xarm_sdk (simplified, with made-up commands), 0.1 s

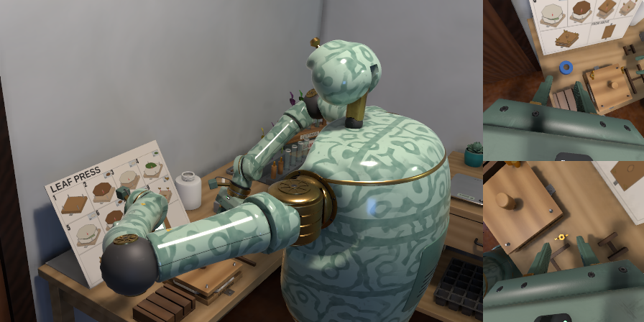R 457 -104 896, 17 37 -91, 91 -41 0, 50. L 468 244 1023, 52 -30 -80, -49 -87 0, 42. Base. Camera -338 1020 1759, 50 -76 -42, -83 -56 4
right.set_servo_cartesian([456.8, -103.6, 895.9, 179.8, -24.2, 65.8])
right.set_gripper_position(386)
left.set_servo_cartesian([467.8, 243.8, 1022.8, 179.7, -36.9, -28.9])
left.set_gripper_position(324)
base.move(0.0, 0.0, 0.0)

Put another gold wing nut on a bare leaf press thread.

right.set_servo_cartesian([458.4, -92.8, 873.5, 179.8, -24.2, 65.7])
left.set_servo_cartesian([467.8, 244.0, 1022.7, 179.7, -36.9, -28.9])
